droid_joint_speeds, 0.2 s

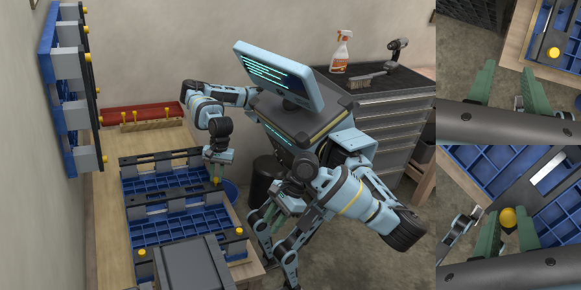R joints 132 19 -89 108 -86 81 40, 451 9 145, 12 16 -98, 76 -64 -1, 20. L joints 122 74 -63 124 -89 98 44, 457 350 228, 37 -3 -93, -10 -100 0, 33. Torso joints 346. Base. Camera 965 873 974, -42 -71 -56, -88 48 5

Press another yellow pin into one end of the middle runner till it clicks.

[-0.12, 0.00, -0.09, 0.04, -0.15, -0.09, 0.04, 1.00, 0.00, 0.00, 0.00, 0.00, 0.00, 0.00, 0.00, 0.70, 0.000, 0.000, 0.000, 0.00]
